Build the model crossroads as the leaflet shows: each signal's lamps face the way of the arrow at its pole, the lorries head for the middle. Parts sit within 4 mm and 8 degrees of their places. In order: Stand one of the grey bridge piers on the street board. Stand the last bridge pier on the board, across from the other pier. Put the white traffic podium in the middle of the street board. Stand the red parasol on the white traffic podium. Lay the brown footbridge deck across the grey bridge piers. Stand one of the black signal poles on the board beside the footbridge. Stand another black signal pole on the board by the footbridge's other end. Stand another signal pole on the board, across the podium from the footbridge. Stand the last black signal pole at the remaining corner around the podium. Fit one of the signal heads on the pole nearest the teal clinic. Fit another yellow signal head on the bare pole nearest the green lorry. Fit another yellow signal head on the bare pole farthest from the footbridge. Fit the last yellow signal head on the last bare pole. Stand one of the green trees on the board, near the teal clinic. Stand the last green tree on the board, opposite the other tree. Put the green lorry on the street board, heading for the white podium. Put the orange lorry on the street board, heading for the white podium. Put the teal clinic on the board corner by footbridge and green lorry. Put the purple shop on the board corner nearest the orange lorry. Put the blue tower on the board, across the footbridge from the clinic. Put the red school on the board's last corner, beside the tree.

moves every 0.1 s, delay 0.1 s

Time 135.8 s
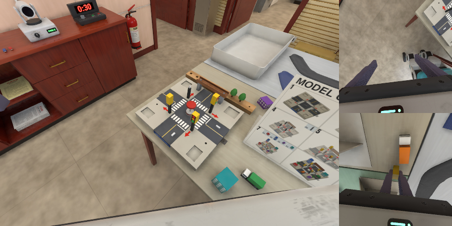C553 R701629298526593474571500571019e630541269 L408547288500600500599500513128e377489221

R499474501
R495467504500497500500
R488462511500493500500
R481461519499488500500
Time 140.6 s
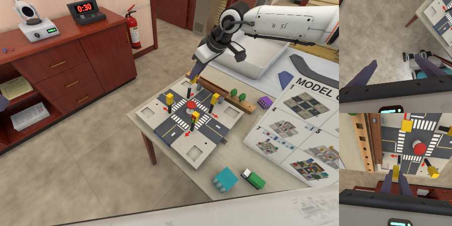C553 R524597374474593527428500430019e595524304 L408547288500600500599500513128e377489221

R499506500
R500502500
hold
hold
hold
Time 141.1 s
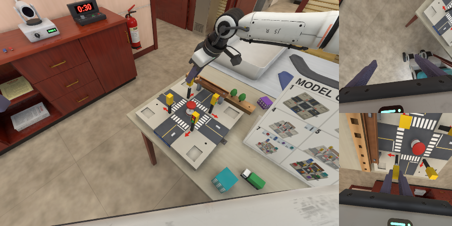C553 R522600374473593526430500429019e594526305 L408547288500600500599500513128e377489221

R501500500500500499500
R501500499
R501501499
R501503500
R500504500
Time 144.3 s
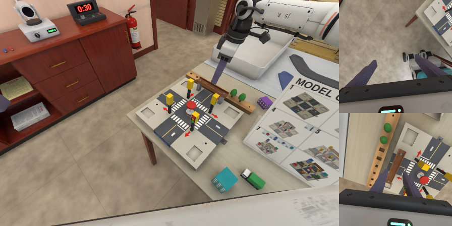C553 R554600375494600503453499412050e592526305 L408547288500600500599500513128e377489221

R552512503494487485500
R548514503496488486500
R537518502497490489500
R525520501498494492500
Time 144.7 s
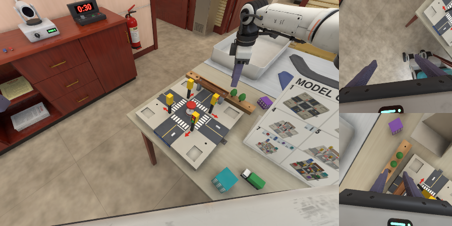C553 R576606375514599495470500405050e588528308 L408547288500600500599500513128e377489221

R512518501499497496500
R505512501
R501505501
hold
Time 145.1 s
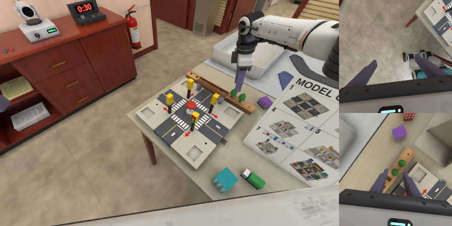C553 R581613376520598494474499403050e586532308 L408547288500600500599500513128e377489221

hold
R500500500
R501504500
R501512500501500499500
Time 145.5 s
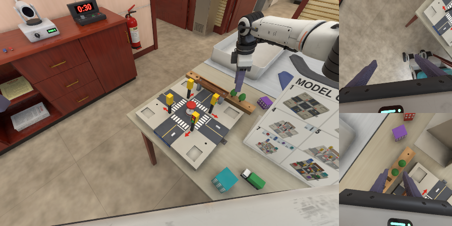C553 R581613376520598494474500403050e586533308 L408547288500600500599500513128e377489221

R500520500
R499526500
R500525500
R500518500
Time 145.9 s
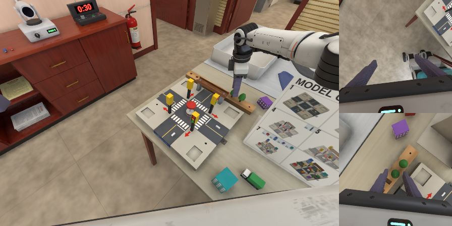C553 R581622376521598495474500403050e585537309 L408547288500600500599500513128e377489221

R500510500500500500460
R499504500500500500460
R500501501500500500460
hold
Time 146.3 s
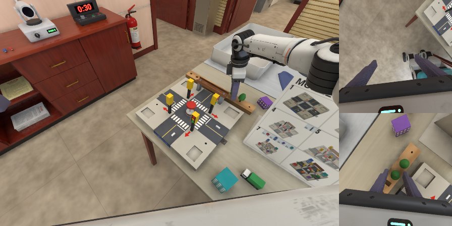C553 R581626376521598495474500403039e583540309 L408547288500600500599500513128e377489221

R500500500500500500471
hold
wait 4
R500493500
R500485500
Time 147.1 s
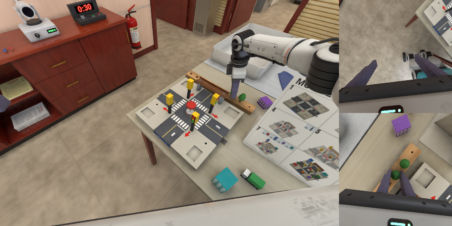C553 R581626376521598495474500403029e583540309 L408547288500600500599500513128e377489221

R500474499
R500466497
R499458489e518469493
R498457479e527469487
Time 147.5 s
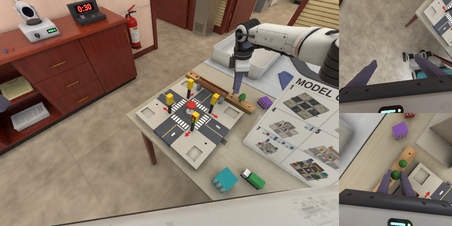C553 R581616375521598495474501403029e587534308 L408547288500600500599500513128e377489221

R497469464e536475480
R495486453
R490500448
R484508449
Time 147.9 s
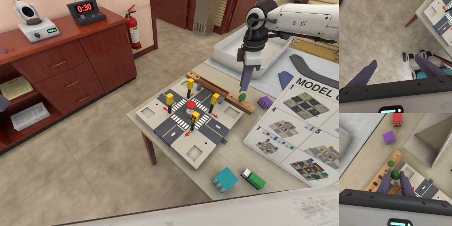C553 R579602361521598496475502403029e602522300 L408547288500600500599500513128e377489221

R476511452
R470511455499500501500
R466511458
R463511461
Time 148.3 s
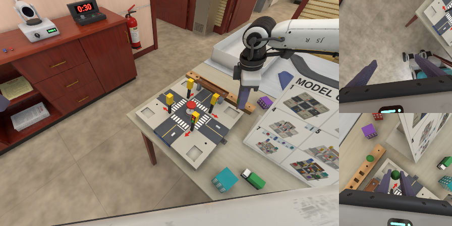C553 R569606340521598496475502403029e610522294 L408547288500600500599500513128e377489221

R460511463e486500511
R459511465e481499514
R459511466e479501515
R461512468e476504516
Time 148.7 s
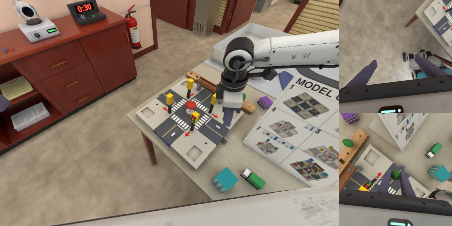C553 R552610323521598496475501403029e604522298 L408547288500600500599500513128e377489221

R468512474
R476512480
R487512489
R495510496
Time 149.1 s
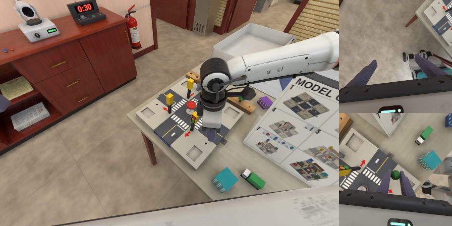C553 R538616311521598495475501403029e594524304 L408547288500600500599500513128e377489221

R499506499
hold
hold
hold
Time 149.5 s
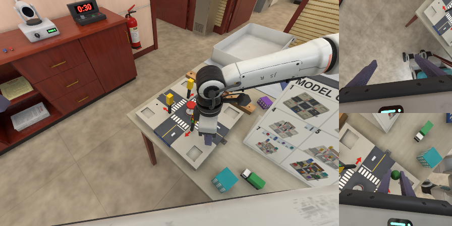C553 R537619310520598495475500403029e593526305 L408547288500600500599500513128e377489221

R500501501
R500503501
R500504500
R500505500
R500505500
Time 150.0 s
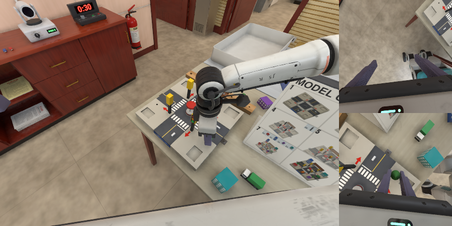C553 R537620311520598495475501403029e593526305 L408547288500600500599500513128e377489221

R500505500
R500507500
R500509500
R500506500
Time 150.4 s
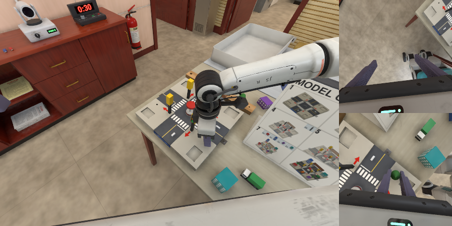C553 R537622310520598495475500403029e592528306 L408547288500600500599500513128e377489221

R500505500
R500505500
R500505501
hold
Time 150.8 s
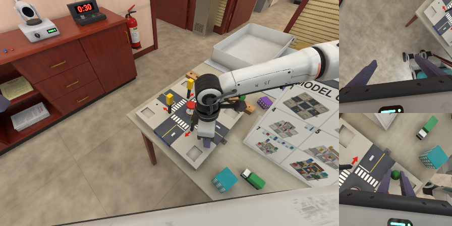C553 R537625310520598495475500403029e592529306 L408547288500600500599500513128e377489221

hold
R500500500
hold
hold
hold
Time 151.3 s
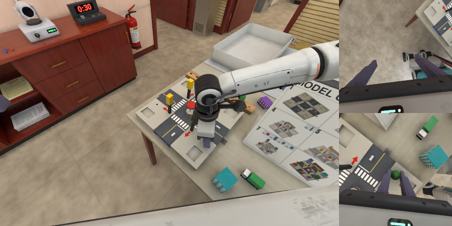C553 R537625311520598495475501403029e592529306 L408547288500600500599500513128e377489221

R500500500500500500516
hold
hold
hold
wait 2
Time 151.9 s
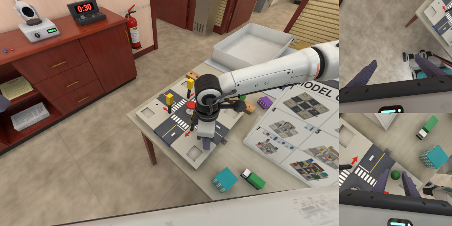C553 R537625310520598495475501403045e592529306 L408547288500600500599500513128e377489221

R500498500
R500492500499500500500
R500484500
R500475500
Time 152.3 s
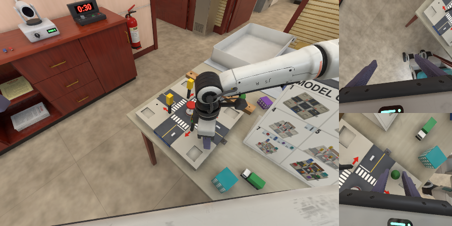C553 R537622310520598494475500403045e592529306 L408547288500600500599500513128e377489221

R505471506500498500500
R517476519500495500500
R528485531500492500506
R533493537500490500500
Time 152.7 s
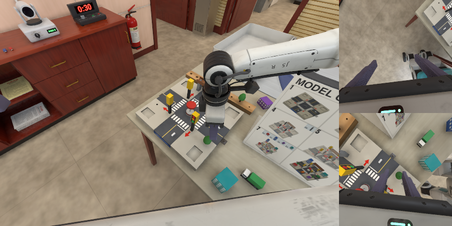C553 R542611316520598496480500402045e597523303 L408547288500600500599500513128e377489221

R534498538500490499500
R534499538500490499500
R534499539500490500500e511498492
R534500539500490500500
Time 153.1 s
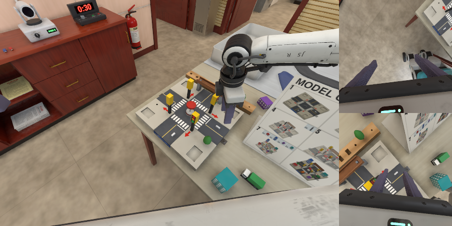C553 R557610333521598498495499400051e605523298 L408547288500600500599500513128e377490221

R535499538501490499500
R534499538501490500500
R534499539501490500500
R534500539501490499500
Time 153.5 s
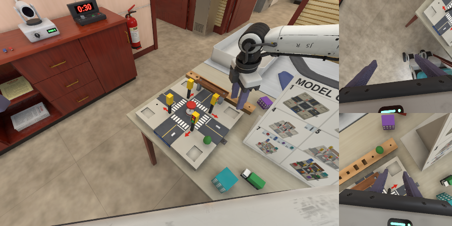C553 R572610350520598501510499401051e608524296 L408547288500600500599500513128e377490221

R532501536501490499500
R527503531501491500500
R521505524501493500500
R513508516501496499500
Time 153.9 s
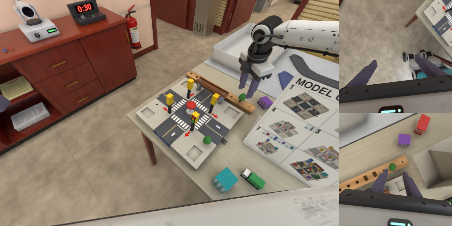C553 R586611365520598504524499403051e606526297 L408547288500600500599500513128e377490221

R506507509500498499500
R502504503
R500501501501499500500
hold
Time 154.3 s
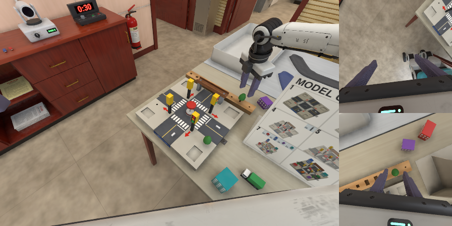C553 R589613368520598505527499404051e604528299 L408547288500600500599500513128e377489221

hold
R500508500500501500500
R501517500
R501524500
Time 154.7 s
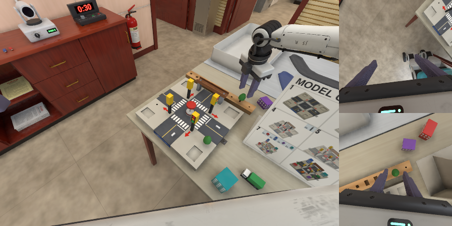C553 R589615369520598505527500404051e605529299 L408547288500600500599500513128e377489221

R500526500501500500500
R500521499
R500514500500500500460
R500507500500500500460
